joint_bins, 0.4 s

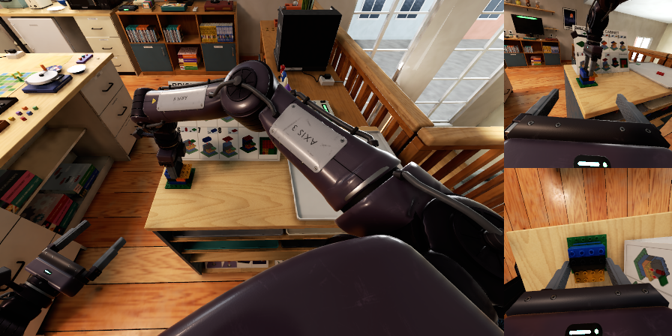R joints 97 -3 -127 46 -59 31 -92, 637 -26 70, 5 9 -99, 86 -52 0, 66. L joints 66 86 -113 117 21 22 -118, 463 200 129, 60 -78 -19, -79 -61 0, 110. Torso joints 769. Base. Head -31 51. Camera 122 -36 614, 54 -32 -78, -51 -86 0

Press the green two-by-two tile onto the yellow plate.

128 128 128 129 128 127 128 170 128 128 128 128 128 128 128 255 128 128 128 128 128 128
